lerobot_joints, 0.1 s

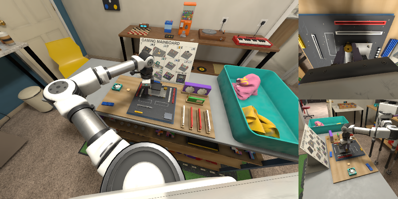R joints -49 98 89 108 82 89 38, 714 -44 886, -1 1 -100, 99 -13 -1, 24. Torso joints 584. Base. Camera 246 -9 1370, 63 -7 -77, -11 -99 0
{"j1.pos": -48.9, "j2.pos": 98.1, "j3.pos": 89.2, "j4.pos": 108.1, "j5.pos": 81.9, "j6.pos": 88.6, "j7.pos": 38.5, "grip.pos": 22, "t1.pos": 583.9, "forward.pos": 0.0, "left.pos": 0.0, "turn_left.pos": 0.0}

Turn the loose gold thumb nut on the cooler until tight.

{"j1.pos": -49.0, "j2.pos": 96.8, "j3.pos": 88.3, "j4.pos": 107.9, "j5.pos": 82.7, "j6.pos": 89.6, "j7.pos": 66.1, "grip.pos": 16, "t1.pos": 583.9, "forward.pos": -0.3, "left.pos": 0.0, "turn_left.pos": 0.0}
